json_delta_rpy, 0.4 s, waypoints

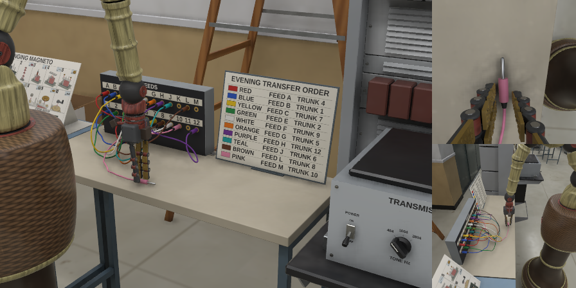R 480 -5 29, 0 -4 -100, -96 -28 1, 22. Base. Camera -638 -1324 803, 70 62 -36, 66 -75 -1

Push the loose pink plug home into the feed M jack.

{"arm": {"position": {"x": 0.0, "y": 0.0, "z": -6.0}, "rotation": {"roll": 0.3, "pitch": -0.8, "yaw": 0.0}}, "base": {"forward": 0.1, "left": -0.2, "turn_left": 0.0}}
